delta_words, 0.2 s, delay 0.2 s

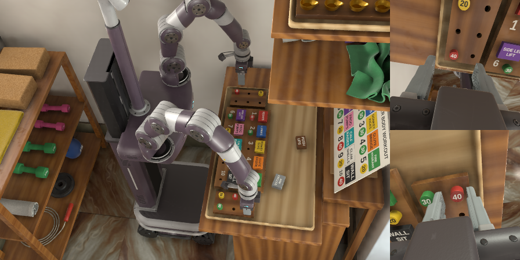R 40 1612 773, -1 100 1, -17 1 -98, 36. L 57 1525 1368, -1 100 -1, -17 -1 -99, 60. Base. Camera 2443, -8 81 58, 99 10 0

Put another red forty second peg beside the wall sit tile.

R down 11 near 3 tipaway 0 L right 0 B500500500
